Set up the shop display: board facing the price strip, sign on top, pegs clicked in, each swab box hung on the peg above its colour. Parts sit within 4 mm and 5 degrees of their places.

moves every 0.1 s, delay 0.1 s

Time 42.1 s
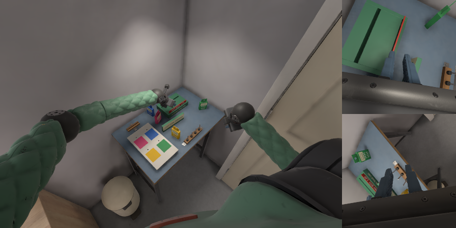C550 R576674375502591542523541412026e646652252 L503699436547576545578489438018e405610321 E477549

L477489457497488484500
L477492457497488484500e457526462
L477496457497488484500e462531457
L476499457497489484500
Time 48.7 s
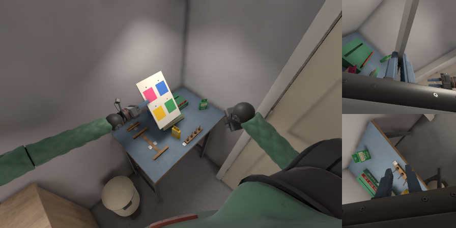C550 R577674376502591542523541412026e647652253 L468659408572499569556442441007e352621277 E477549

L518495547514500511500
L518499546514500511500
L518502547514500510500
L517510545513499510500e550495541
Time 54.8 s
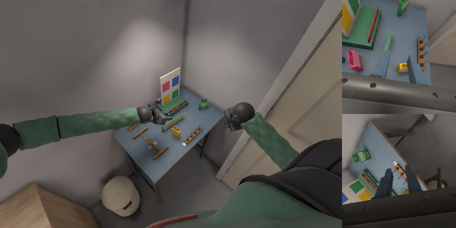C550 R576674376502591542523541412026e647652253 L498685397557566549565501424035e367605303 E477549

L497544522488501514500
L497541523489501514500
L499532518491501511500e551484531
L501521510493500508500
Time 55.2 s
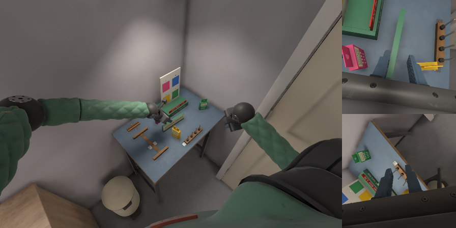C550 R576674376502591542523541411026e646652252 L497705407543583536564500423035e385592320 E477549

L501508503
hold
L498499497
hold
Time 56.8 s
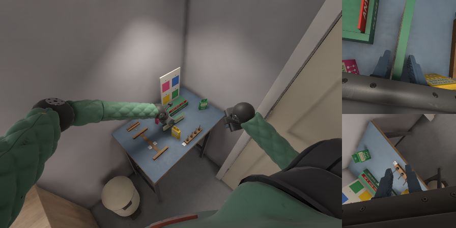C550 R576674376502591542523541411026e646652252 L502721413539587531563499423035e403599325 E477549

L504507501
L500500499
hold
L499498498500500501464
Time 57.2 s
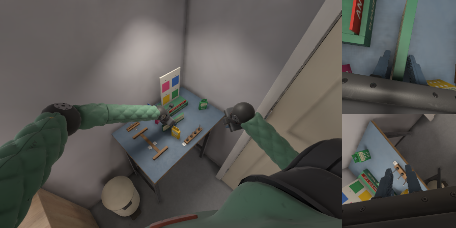C550 R576674375502591542523541412026e646652252 L504724415539587531563500423035e407604324 E477549

L500498498
hold
hold
hold
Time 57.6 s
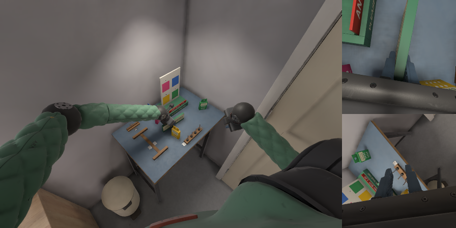C550 R576674375502591542523541412026e646652252 L504724415538587531563500423015e408604324 E477549

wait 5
L499497498
hold
L499497498
hold
hold
L499488498
L500477499e499490504
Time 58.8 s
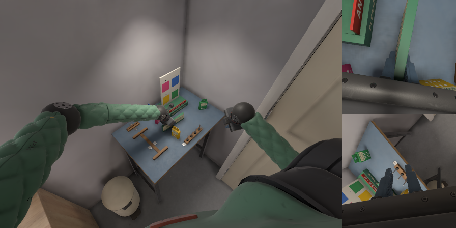C550 R576674375502591542523541412026e646652252 L504724414538587531563500423015e407604324 E477549

L500468503e498483506
L502463506500499499500e498481506
L503455511e499479507
L503449514500499500500e500477507
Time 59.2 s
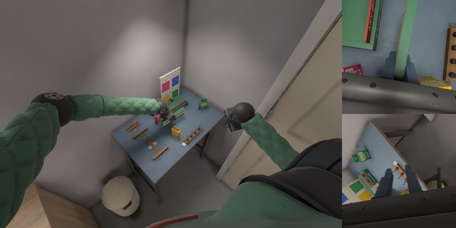C550 R576674375502591542523541412026e646652252 L504710417538587532564500423015e404595327 E477549

L503449516e503478507
L502450518500499500500e505479507
L502450519e505481506
L501450520500499500500e505483505
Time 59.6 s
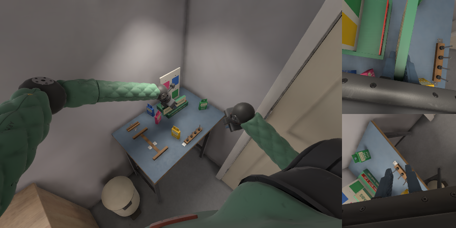C550 R576674375502591542523541412026e646652252 L505689425538587532565500424015e403583330 E477549

L500451522e509485506
L499451524501499500500e511485506
L498453524e511488505
L497454526500498500500e515491506
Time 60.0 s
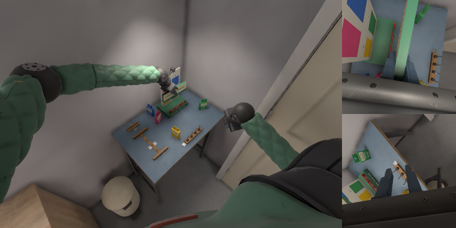C550 R576674375502591542523541412026e646653252 L505669435537587533566500425015e403572332 E477549

L495456529e518494506
L493457532e521495506
L491465532501499500500
L490471532
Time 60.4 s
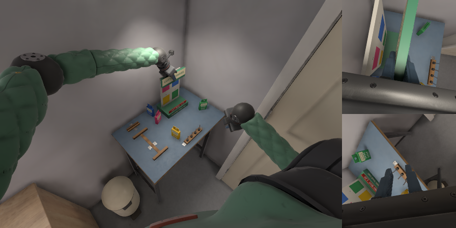C550 R576674375502591542523541412026e646653251 L503651449537587533567500426015e407566334 E477549

L489481527500499500500
L490489521
L491497514501499500500
L493501509
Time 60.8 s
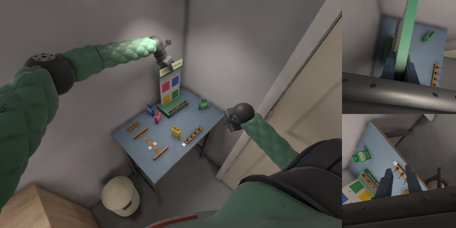C550 R576674375502591542523541412026e646652251 L498645461536587533568499427015e414567335 E477549

hold
hold
hold
hold
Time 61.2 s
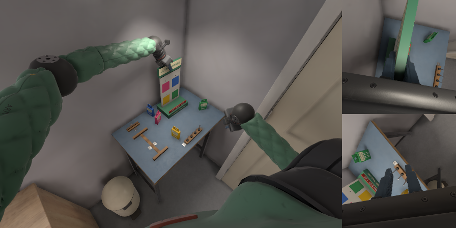C550 R576674375502591542523541412026e646652251 L497645462536587534568500427015e416569335 E477549

L502499502498500502500
L504500504496500504500
L504502502
L500504499
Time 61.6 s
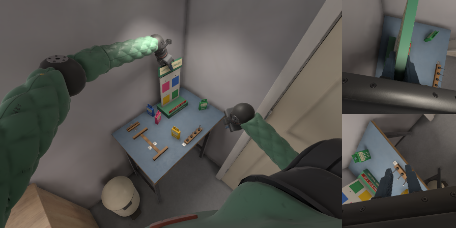C550 R576674375502591542523541412026e646652251 L499646464533589530568499427015e422569336 E477549

L496503495
L494501492e506504501
L494502494502500499500
L497505497503500497500
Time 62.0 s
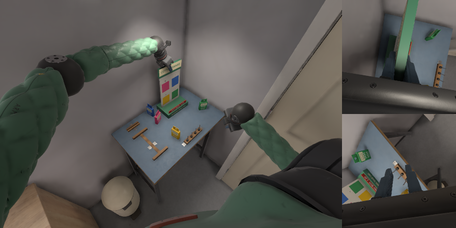C550 R575674375502591542523541412026e646652251 L497648463533589531568500427015e420569336 E477549

L501506499502500497500
L503506500
L503504499501500500500
L502503498
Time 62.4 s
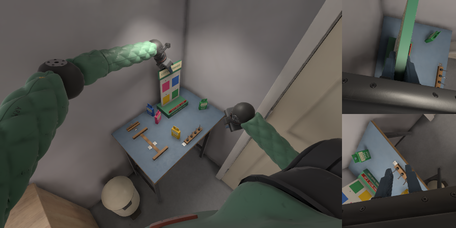C550 R576674375502591542523541412026e646652251 L498651464536587533568500427015e420572336 E477549

L501504497
L501505498
L500506499
hold
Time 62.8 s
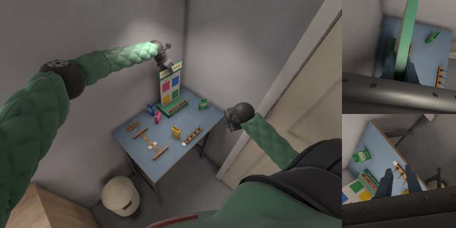C550 R576674376502591542523541412026e646653253 L499651464536587534568500427015e420572337 E477549

hold
hold
R494506504498497497495
R488515510497494494500
R480523517496490491500
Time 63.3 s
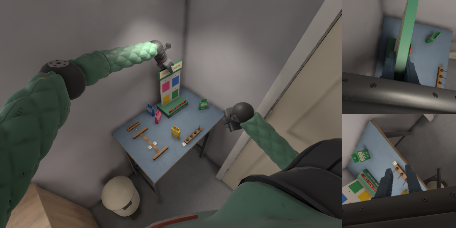C550 R575675377503591541525539411026e646653255 L499651465536587534568501427015e421573337 E477549

R475528521494488490500
R473529523493488490500
R472529525493487490500
R471529526492487490500e477505553
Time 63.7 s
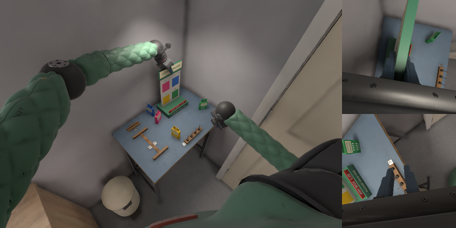C550 R565687386510593535544527414021e642654273 L498651465536587534568500427015e421573337 E477549

R471527525492487491500
R473526524493487491500
R475527522493488492500
R483522515494491494500
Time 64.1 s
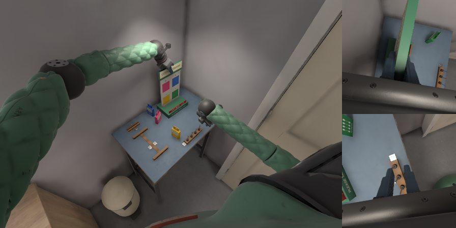C550 R553700397518595526563510423021e632656293 L499651464536587534568500427015e421572336 E477549

R491515507496493496500
R496508502
R499502499499499500500
hold
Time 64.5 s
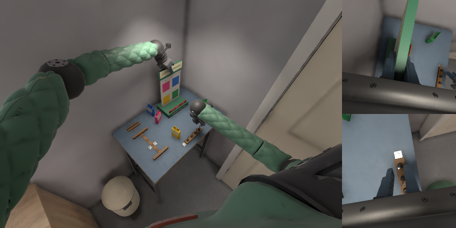C550 R549708401522595522571500429021e626658300 L499651464536587534568500427015e421572336 E477549

hold
R499509500
R500520501501500500500
R500525500e493505500
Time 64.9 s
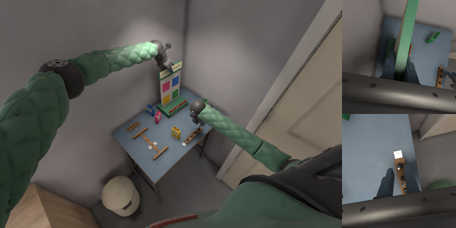C550 R548710401522595522571500429021e625658300 L499651464536587534568501427015e420572336 E477549

R500523499e494504501
R500520499e493504500
R500515499
R500508499
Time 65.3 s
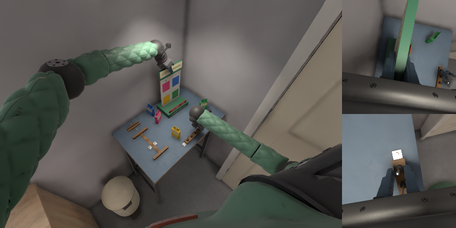C550 R548721402522595522571500429021e624660298 L499651464536587534568500427015e421572336 E477549

hold
hold
R499498499500500500478
hold
hold
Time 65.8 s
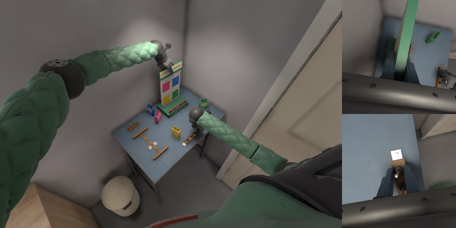C550 R549723402522595522571500429021e623660298 L499651464536587534568501427015e421572336 E477549

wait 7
R500500499
hold
hold
R500492499501500500500
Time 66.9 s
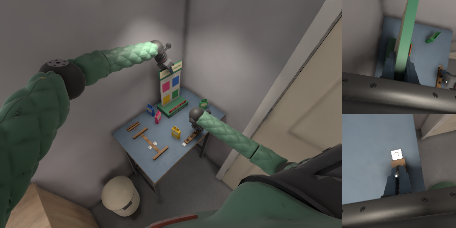C550 R548723402522595522571500429004e623660298 L499651464536587534568501427015e421572336 E477549

R499484500502500501500
R497477504506501503500
R494475508510502506500
R489473513514502508500
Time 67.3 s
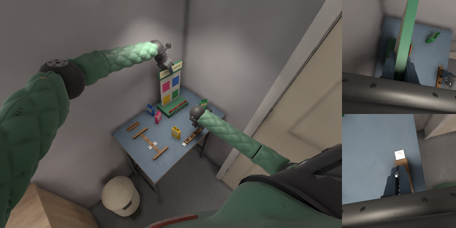C550 R548716403519594528570507429004e625660297 L499651464536587534568500427015e421572336 E477549

R486471518516502509500e500501498
R483472520516501510500
R481472521516501510500
R480473521516501511500
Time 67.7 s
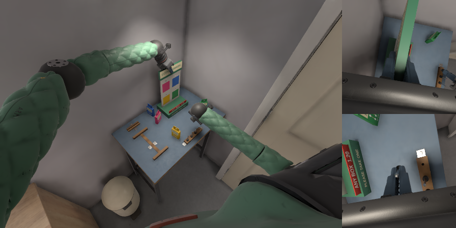C550 R541705411507588548566532432004e626660294 L499651464536587534568501427015e421572336 E477549

R479473521516501511500
R478473520515501511500e487509498
R477473520515501512500e486509499
R477474519515500512500
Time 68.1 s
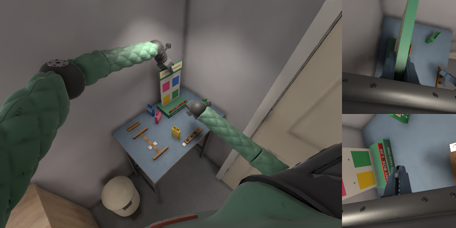C550 R532694420494575566557557441004e622664292 L499651464536587534568500427015e421572336 E477549

R477473519515500512500
R476473519515500513500
R476474519514499513500
R476475518514499513500e478510501
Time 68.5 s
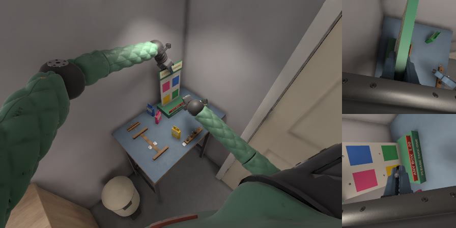C550 R522683429482557580544578455004e614669289 L499651464536587534568500427015e421572336 E477549

R475475518514498513500e475511502
R475476518514498514500e471512502
R475477517513498514500
R474478518513497513500
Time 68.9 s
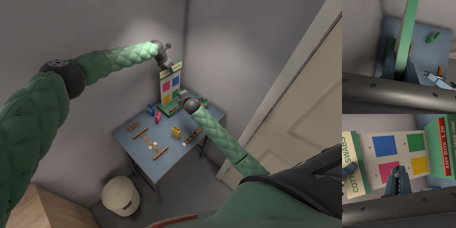C550 R512673437470535589527592473004e604674288 L499651464536587534568500427015e421572336 E477549

R473479519513497513500
R474483520512497513500
R475487519511496513500
R481491515509497510500
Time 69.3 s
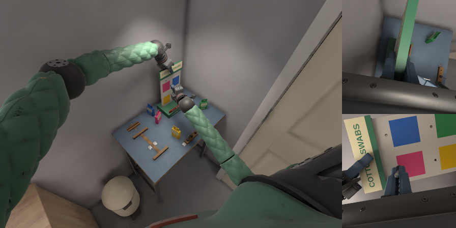C550 R500665446461511591509599492004e589679289 L499651464536587534568500427015e421572336 E477549

R488494510506498507500
R493496505504499504500
hold
R500499498
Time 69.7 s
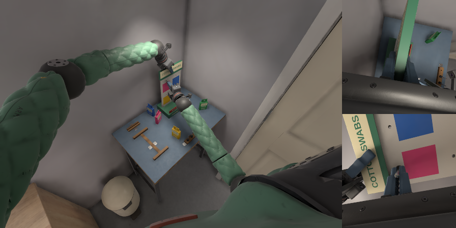C550 R496663450458500591500600500004e580680290 L500651464536587534568500427015e422572336 E477549

hold
hold
R497498499500499500500
R496498499500498500500
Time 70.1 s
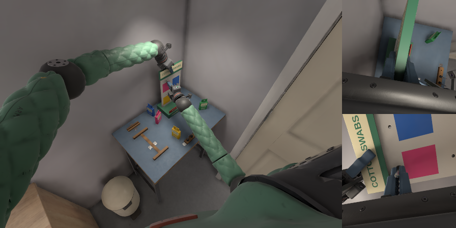C550 R496663450458500591500600500004e579680290 L499651464536587534568501427015e421572336 E477549

R496498500
R496498502
R495498504
R495498505
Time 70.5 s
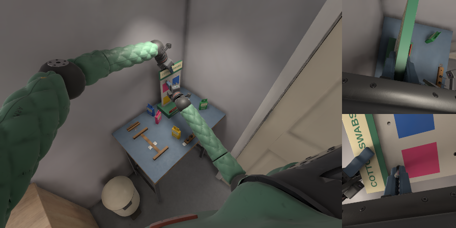C550 R494663451457500590500600500004e580680292 L499651464536587534568501427015e421572336 E477549

R494498505
R494498507
R493498509
R492498510
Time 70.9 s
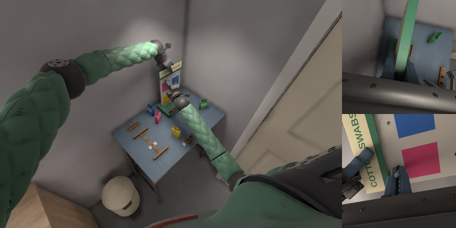C550 R493663452457500590500600500004e578680293 L498651465535587535568502427015e421572336 E477549

L505506493
hold
R496499505
R498499502
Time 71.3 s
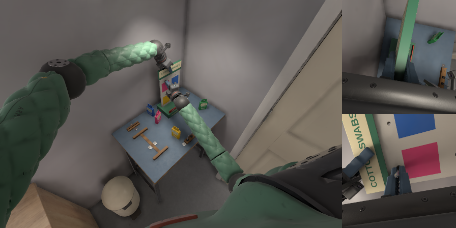C550 R493663452457500590500600500004e578680293 L498651466535587535568503427015e421572337 E477549

R499498500
R500498498
hold
hold
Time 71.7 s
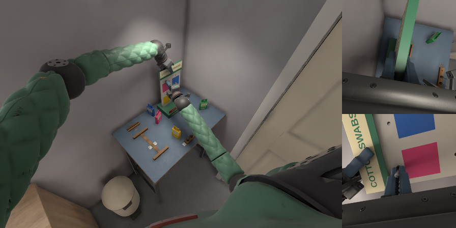C550 R494663451457500590500600500004e579680292 L499651464536587534568501427015e421572336 E477549

hold
R502498495e509496506
R506498491e513497503
R506499493e508498502
